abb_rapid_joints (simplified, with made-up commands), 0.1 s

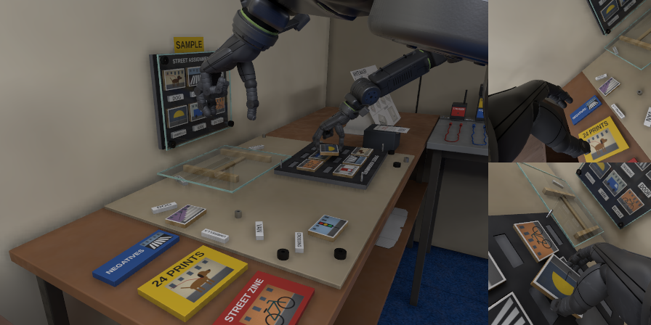R joints 94 71 -122 107 62 -29 32, 506 -309 65, 0 0 -100, 93 36 0, 52, tips 13 8 104, 20 72 106, 5 72 105, -9 35 47, -18 35 43. L joints 126 78 -112 127 75 -74 54, 462 299 291, 0 0 -100, -100 -6 0, 63, tips 12 -2 105, 20 -77 106, 5 -77 105, -8 -34 55, -18 -33 50. Torso joints 724. Base. Camera 144 754 394, 51 -80 -32, -84 -54 -2
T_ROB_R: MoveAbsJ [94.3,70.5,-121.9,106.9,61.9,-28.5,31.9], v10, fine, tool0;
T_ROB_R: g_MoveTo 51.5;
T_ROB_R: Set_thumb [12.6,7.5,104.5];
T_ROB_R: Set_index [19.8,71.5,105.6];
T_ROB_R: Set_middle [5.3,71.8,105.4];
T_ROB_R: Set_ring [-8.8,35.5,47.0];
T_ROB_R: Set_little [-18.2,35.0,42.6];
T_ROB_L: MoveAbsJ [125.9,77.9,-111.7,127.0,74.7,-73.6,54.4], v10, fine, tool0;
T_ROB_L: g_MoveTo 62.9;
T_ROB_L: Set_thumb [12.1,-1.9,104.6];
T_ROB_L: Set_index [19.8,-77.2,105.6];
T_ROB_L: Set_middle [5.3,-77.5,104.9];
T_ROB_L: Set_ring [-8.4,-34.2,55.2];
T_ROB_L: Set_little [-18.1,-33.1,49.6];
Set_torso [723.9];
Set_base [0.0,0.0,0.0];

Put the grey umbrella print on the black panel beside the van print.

T_ROB_R: MoveAbsJ [92.8,71.5,-120.6,98.1,63.8,-28.5,34.3], v400, fine, tool0;
T_ROB_R: g_MoveTo 36.6;
T_ROB_R: Set_thumb [13.8,20.0,103.5];
T_ROB_R: Set_index [19.2,64.8,105.5];
T_ROB_R: Set_middle [5.3,65.2,104.6];
T_ROB_R: Set_ring [-9.0,35.6,46.8];
T_ROB_R: Set_little [-17.9,35.0,42.5];
T_ROB_L: g_MoveTo 62.7;
T_ROB_L: Set_index [19.8,-77.8,105.6];
T_ROB_L: Set_middle [5.3,-77.3,104.9];
T_ROB_L: Set_ring [-8.4,-34.2,54.8];
T_ROB_L: Set_little [-17.9,-33.1,49.1];
